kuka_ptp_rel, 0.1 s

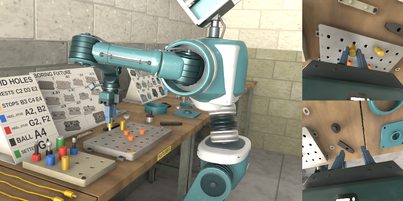R joints 94 84 -88 128 -86 95 -135, 331 -340 166, 0 0 -100, 0 -100 0, 50. L joints 99 32 -109 112 92 -74 79, 400 102 93, 0 0 -100, 3 -100 0, 23. Torso joints 431. Base. Camera -266 1133 431, 42 -89 -20, -90 -44 6

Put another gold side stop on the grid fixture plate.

R: PTP_REL {A1 -0.03, A2 0.10, A3 -0.03, A4 -0.04, A5 -0.02, A6 -0.07, A7 -0.14}
L: PTP_REL {A1 -0.44, A2 -0.38, A3 -0.17, A4 -0.20, A5 -0.55, A6 0.33, A7 -0.06}
L: GRIP(14.3)
